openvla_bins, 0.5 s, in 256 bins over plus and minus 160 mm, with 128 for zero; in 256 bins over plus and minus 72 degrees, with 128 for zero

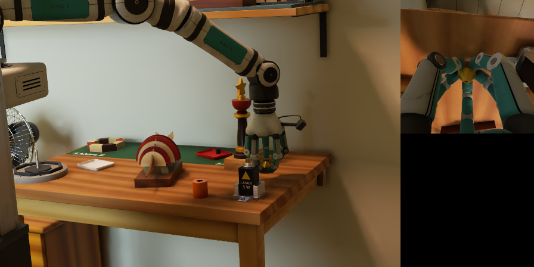R 179 89 1796, 6 98 21, -97 10 -21, 24, tips 0 -19 146, 18 -6 146, 11 16 146, -12 17 146, -19 -7 146. Base. Camera 510, -6 -98 -20

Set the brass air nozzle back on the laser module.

94 88 56 128 136 129 15 128 128 128 128 128 128 128 128 128 128 128 128 128 128 128 128 128 128
